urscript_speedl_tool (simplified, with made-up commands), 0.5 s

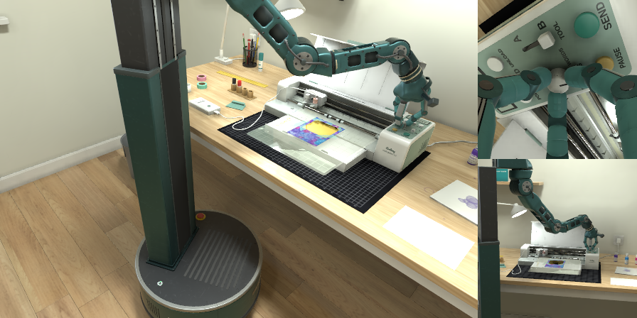R 536 489 954, 12 99 11, -96 8 28, 14, tips 0 -15 152, 14 8 152, -13 7 152. Base. Camera 626, 2 56 83, 100 -3 0

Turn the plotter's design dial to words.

speedl(in_tool([-0.001, 0.000, -0.003, -0.02, -0.01, -0.08]), a=5)
rq_move(226)
set_thumb([0.000, -0.033, 0.014])
set_index([0.038, 0.022, 0.022])
set_middle([-0.036, 0.020, 0.020])
set_base([0.000, 0.000, 0.000])
